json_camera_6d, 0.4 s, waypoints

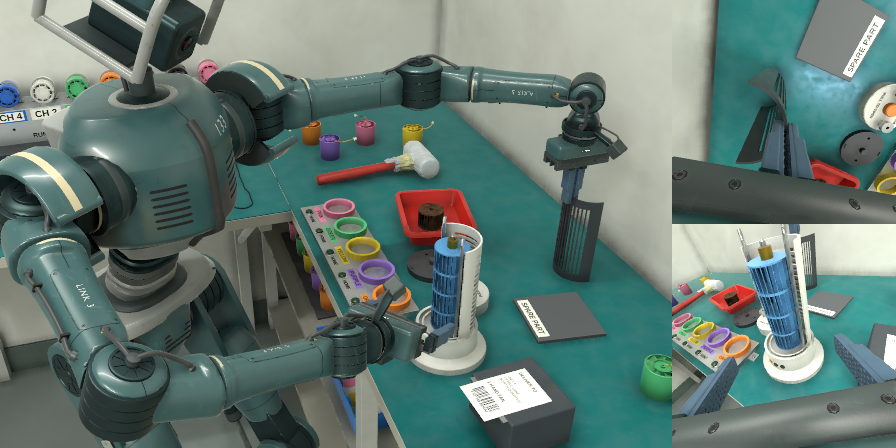R 122 147 1153, 54 -10 84, 82 28 -50, 110. L 449 -54 1412, 2 85 52, -95 17 -25, 3. Base. Camera 871, -2 -86 -52
{"right": {"position": [0.122, 0.147, 1.153], "rotation": [0.181, -0.956, -0.232, 0.822, 0.277, -0.497], "gripper": 0.110}, "left": {"position": [0.449, -0.054, 1.412], "rotation": [0.306, 0.493, -0.815, -0.952, 0.173, -0.253], "gripper": 0.003}, "base": [0.000, 0.000, 0.000]}

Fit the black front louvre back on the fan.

{"right": {"position": [0.122, 0.147, 1.153], "rotation": [0.181, -0.956, -0.232, 0.822, 0.277, -0.497], "gripper": 0.110}, "left": {"position": [0.449, -0.073, 1.401], "rotation": [0.306, 0.493, -0.815, -0.952, 0.173, -0.253], "gripper": 0.004}, "base": [0.000, 0.000, 0.000]}
